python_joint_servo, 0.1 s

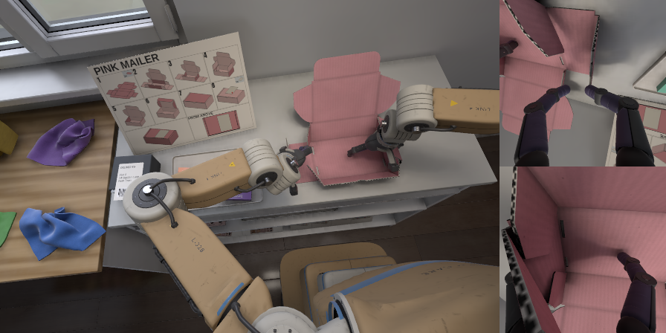R joints 92 -9 -109 66 -75 -6 75, 451 -62 784, 21 -9 -97, 0 100 -9, 110, tips 0 -63 146, 0 64 146. L joints 82 45 -95 121 -53 -41 68, 454 186 839, 58 -25 -78, 0 95 -31, 22, tips 0 11 141, 0 -28 147. Torso joints 439. Base. Camera 107 282 1559, 40 4 -91, -9 -99 -8
right.servo_j([1.599, -0.150, -1.900, 1.148, -1.303, -0.104, 1.309])
right.gripper.move(0.110)
right.move_thumb(0.000, -0.063, 0.146)
right.move_index(0.000, 0.064, 0.146)
left.servo_j([1.437, 0.786, -1.659, 2.120, -0.924, -0.717, 1.182])
left.gripper.move(0.022)
left.move_thumb(0.000, 0.011, 0.141)
left.move_index(0.000, -0.028, 0.147)
torso.move(0.439)
base.move(0.000, 0.000, 0.000)

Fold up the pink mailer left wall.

right.servo_j([1.578, -0.143, -1.909, 1.146, -1.272, -0.116, 1.300])
right.gripper.move(0.095)
right.move_thumb(0.000, -0.057, 0.148)
right.move_index(0.000, 0.064, 0.147)
left.servo_j([1.431, 0.788, -1.660, 2.116, -0.914, -0.711, 1.171])
left.gripper.move(0.036)
left.move_thumb(0.000, 0.026, 0.146)
torso.move(0.438)
